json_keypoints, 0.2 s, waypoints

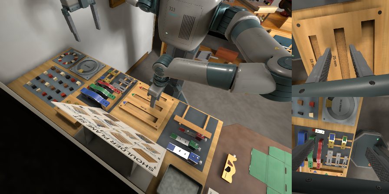R 449 -371 288, 0 0 -100, -100 1 0, 128. L 500 69 58, 0 -5 -100, 100 -2 0, 45. Base. Camera 870 210 649, -51 -28 -81, -51 86 3
{"right": {"points": [449.8, -371.6, 407.7, 523.3, -372.2, 287.4, 375.3, -370.0, 287.9]}, "left": {"points": [499.1, 75.2, 178.3, 532.0, 68.6, 58.6, 467.1, 69.8, 58.2]}, "base": [0.0, 0.0, 0.000]}

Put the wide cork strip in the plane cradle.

{"right": {"points": [449.8, -371.7, 407.6, 523.3, -372.4, 287.3, 375.3, -370.2, 287.9]}, "left": {"points": [499.8, 134.5, 178.7, 532.0, 131.4, 58.7, 467.1, 132.6, 58.7]}, "base": [0.1, -0.2, 0.000]}
